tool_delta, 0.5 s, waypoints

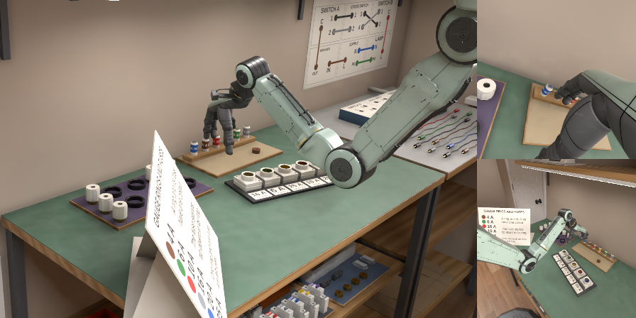R -4 619 1619, 0 100 0, -44 0 90, 109, tips 20 -8 148, 30 121 150, 8 120 150, -13 49 80. Base. Camera 723, 3 38 92, 100 -8 0

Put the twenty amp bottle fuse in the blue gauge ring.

R503509493500500501460t500522500i500480499m500478500r500500500 B500500499
